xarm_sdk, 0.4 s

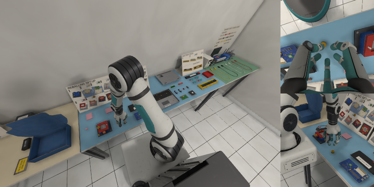R 417 173 87, 0 0 -100, 92 40 0, 39, tips 0 -27 147, 26 -8 146, 16 22 146, -16 22 147, -26 -8 147. Base. Camera 13 158 916, 59 -25 -77, -39 -92 0
arm.set_servo_cartesian([417.2, 173.0, 87.0, -180.0, -0.1, 113.7])
arm.set_gripper_position(208)
arm.move_thumb(0.0, -27.4, 146.6)
arm.move_index(26.4, -8.3, 146.2)
arm.move_middle(16.4, 22.0, 146.5)
arm.move_ring(-15.7, 22.2, 146.6)
arm.move_little(-26.1, -8.2, 147.0)
base.move(0.0, 0.0, 0.0)

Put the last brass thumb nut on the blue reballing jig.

arm.set_servo_cartesian([415.6, 156.1, 61.7, -180.2, 0.2, 124.3])
arm.move_thumb(0.0, -26.9, 146.6)
arm.move_index(26.6, -8.4, 146.2)
arm.move_middle(16.2, 21.3, 146.7)
arm.move_ring(-15.4, 21.8, 146.6)
arm.move_little(-25.7, -8.1, 146.9)
base.move(0.0, -0.1, 0.0)
